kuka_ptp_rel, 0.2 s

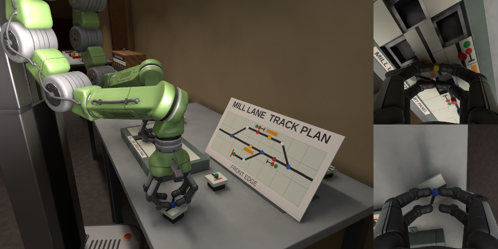R joints 30 -21 53 65 139 120 -88, 399 -380 29, 0 0 -100, -96 -29 0, 10, tips 18 -13 130, 18 13 130, -18 13 130, -18 -13 130. L joints -41 -16 31 90 131 133 -10, 331 -25 37, 0 0 -100, 100 -4 0, 7, tips 18 12 130, 18 -11 130, -18 -7 129, -18 6 130. Torso joints 772. Base. Camera 429 -903 423, 2 94 -34, 100 -3 -2

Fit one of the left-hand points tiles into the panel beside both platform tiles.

R: PTP_REL {A1 -0.04, A2 0.12, A3 -0.05, A4 -0.11, A5 -0.01, A6 0.00, A7 0.04}
R: GRIP(5.7)
R: SET_thumb({thumb_x 0.0, thumb_y -0.3, thumb_z -0.5})
R: SET_index({index_x 0.0, index_y 0.4, index_z -0.2})
R: SET_middle({middle_x 0.0, middle_y -3.3, middle_z -0.2})
R: SET_ring({ring_x 0.0, ring_y 3.2, ring_z -0.2})
L: PTP_REL {A1 0.15, A2 0.09, A3 -0.19, A4 -0.10, A5 0.24, A6 -0.32, A7 0.07}
L: GRIP(10.3)
L: SET_thumb({thumb_x 0.0, thumb_y 2.1, thumb_z 0.7})
L: SET_index({index_x 0.0, index_y -2.0, index_z 0.5})
L: SET_middle({middle_x 0.0, middle_y -1.5, middle_z 0.5})
L: SET_ring({ring_x 0.0, ring_y 1.5, ring_z 0.5})
